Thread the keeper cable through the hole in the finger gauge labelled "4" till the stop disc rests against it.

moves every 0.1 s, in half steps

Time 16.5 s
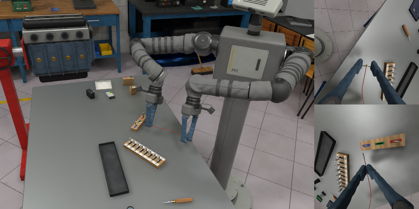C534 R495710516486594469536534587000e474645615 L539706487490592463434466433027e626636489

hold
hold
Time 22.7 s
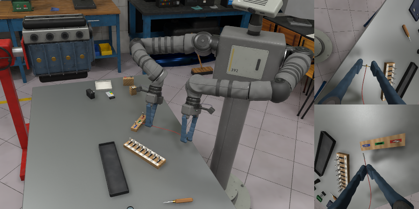C534 R495710516486594469536534587000e474645615 L539706488490592463434466433027e626636489

hold
hold
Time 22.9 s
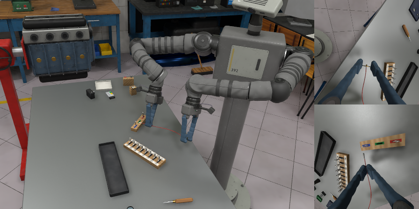C534 R495710516486594469536534587000e474645615 L539706488490592463434466433027e626636489

hold
hold
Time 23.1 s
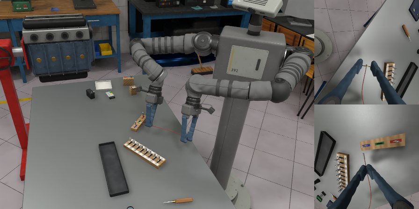C534 R495710516486594469536534587000e474645615 L539706487490592463434466433027e626636489

hold
hold
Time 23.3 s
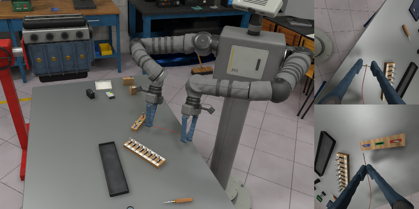C534 R495710516486594469536534587000e474645615 L539706487490592463434466433027e626636489

hold
hold
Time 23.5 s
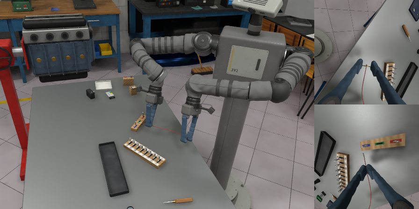C534 R495710516486594469536534587000e474645615 L539706488490592463434466433027e626636489

hold
hold
